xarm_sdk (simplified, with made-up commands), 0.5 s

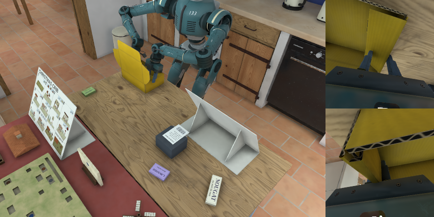R 460 -183 822, 49 1 -87, -3 100 -1, 10. L 447 42 874, 25 -5 -97, -4 100 -6, 40. Base. Camera 1251 1005 1816, -50 -53 -69, -73 68 0
right.set_servo_cartesian([460.3, -183.3, 822.0, -179.6, 29.3, -177.9])
right.set_gripper_position(75)
left.set_servo_cartesian([447.2, 41.7, 873.9, -176.3, 14.5, -176.9])
left.set_gripper_position(309)
base.move(0.0, 0.0, 0.0)

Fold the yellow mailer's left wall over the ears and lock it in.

right.set_servo_cartesian([460.7, -184.9, 808.9, -179.9, 30.3, -177.5])
right.set_gripper_position(62)
left.set_servo_cartesian([447.7, 44.5, 850.5, -186.6, 16.1, -179.8])
left.set_gripper_position(181)
base.move(0.0, -0.1, 0.0)
